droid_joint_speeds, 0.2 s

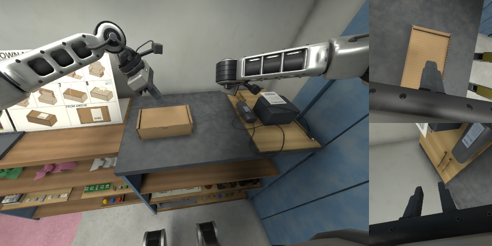R joints 104 38 -117 98 -138 88 19, 587 -298 961, 62 -59 -53, -41 33 -85, 30. L joints 87 28 -78 85 -79 77 -34, 496 23 969, 0 -47 -88, -100 0 0, 0. Torso joints 359. Base. Camera 120 -10 1234, 69 -9 -72, -13 -99 0

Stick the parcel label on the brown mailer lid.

[-0.38, -0.68, -0.14, -1.01, 0.10, 0.95, 0.44, 0.72, 0.00, 0.00, 0.00, 0.01, 0.00, 0.00, 0.00, 1.00, 0.000, 0.000, 0.000, 0.00]
